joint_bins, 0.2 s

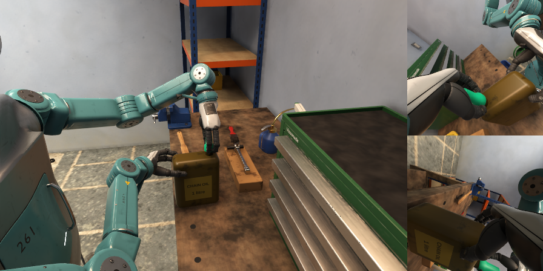R joints 54 -20 -86 78 -10 -47 -9, 406 310 158, 88 22 -42, -20 98 8, 65, tips 14 7 124, 21 86 125, 4 87 125. L joints 62 45 -29 76 91 -101 -59, 504 316 220, 0 1 -100, -15 99 1, 29, tips 15 -24 124, 24 -69 125, 6 -68 125. Torso joints 381. Camera 391 -407 652, 12 87 -47, 99 -14 -2

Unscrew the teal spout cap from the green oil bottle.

127 128 127 127 127 129 129 132 128 128 128 128 128 128 128 128 128 128 128 128 128 128 128 128 63 128 128 128 128 130 128 128 128 128 128
